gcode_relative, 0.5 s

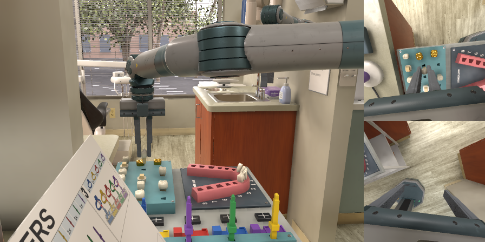R 476 -213 228, 0 0 -100, 0 -100 0, 128. L 735 309 55, 0 0 -100, -84 -54 0, 18. Base. Camera 246 1055 374, 42 -87 -24, -90 -44 0

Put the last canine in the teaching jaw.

T2 G91 G1 X-87.0 Y-37.7 Z12.0 A-0.1 B0.2 C16.3 S16.5
